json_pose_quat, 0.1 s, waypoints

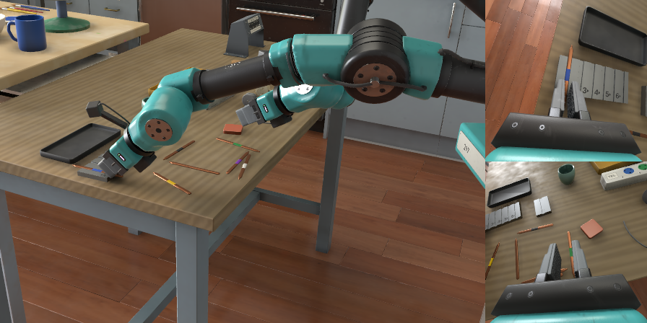R 683 -91 884, 70 -46 -54, -55 -83 0, 22. L 955 72 830, 63 -33 -71, -35 -93 12, 9. Camera 711 1124 1370, -1 -90 -44, -100 0 4
{"right": {"position": [0.683, -0.091, 0.884], "rotation": [0.137, 0.841, -0.254, 0.457], "gripper": 0.022}, "left": {"position": [0.955, 0.072, 0.830], "rotation": [0.123, 0.913, -0.141, 0.363], "gripper": 0.009}}

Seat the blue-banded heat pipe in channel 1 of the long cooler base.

{"right": {"rotation": [0.138, 0.839, -0.262, 0.456]}, "left": {"position": [0.956, 0.073, 0.829], "rotation": [0.124, 0.911, -0.148, 0.364], "gripper": 0.016}}
